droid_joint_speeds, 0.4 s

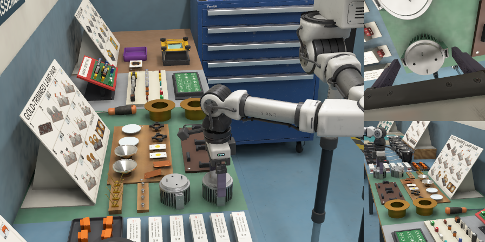R joints -93 86 95 128 95 89 146, 564 178 53, -2 -2 -100, -1 -100 2, 110. Torso joints 595. Base. Camera 766 1242 741, -10 -90 -43, -99 12 -2

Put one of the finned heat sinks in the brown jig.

[0.00, -0.03, 0.08, -0.01, 0.08, -0.04, -0.01, 0.20, 0.000, 0.000, 0.000, 0.000]
